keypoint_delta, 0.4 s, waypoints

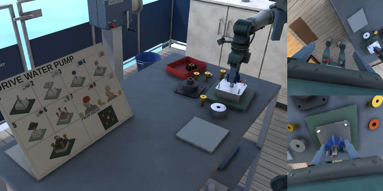R 377 554 1042, -1 100 0, 53 0 85, 52. L 334 242 614, 0 100 0, -9 0 100, 110. Base. Camera 1510, 0 53 85, 100 -1 0

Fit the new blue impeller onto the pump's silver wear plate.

R500511500507500508497500491 L500500500 B500500500
